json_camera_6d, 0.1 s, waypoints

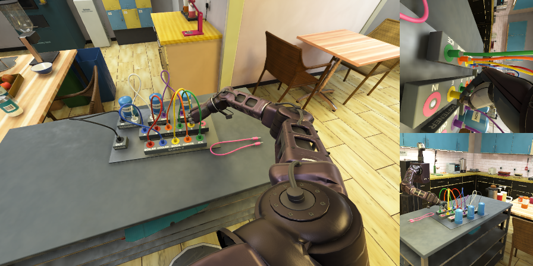R -36 -60 730, -49 11 86, -70 54 -47, 0, tips 12 34 105, 13 49 106, 5 38 55, -8 35 49, -18 34 45. Base. Head -36 49. Camera 583, 0 -66 -75
{"arm": {"position": [-0.036, -0.060, 0.730], "rotation": [0.520, 0.832, 0.192, -0.698, 0.543, -0.467], "gripper": 0.000, "thumb": [0.012, 0.034, 0.105], "index": [0.013, 0.049, 0.106], "middle": [0.005, 0.038, 0.055], "ring": [-0.008, 0.035, 0.049], "little": [-0.018, 0.034, 0.045]}, "base": [0.000, 0.000, 0.000], "head": [-0.621, 0.851]}

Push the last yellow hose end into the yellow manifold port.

{"arm": {"position": [-0.036, -0.061, 0.728], "rotation": [0.515, 0.834, 0.200, -0.698, 0.543, -0.466], "gripper": 0.000, "thumb": [0.014, 0.034, 0.102], "index": [0.014, 0.046, 0.103], "middle": [0.005, 0.037, 0.058], "ring": [-0.008, 0.035, 0.051], "little": [-0.018, 0.034, 0.046]}, "base": [0.000, 0.000, 0.000], "head": [-0.632, 0.848]}
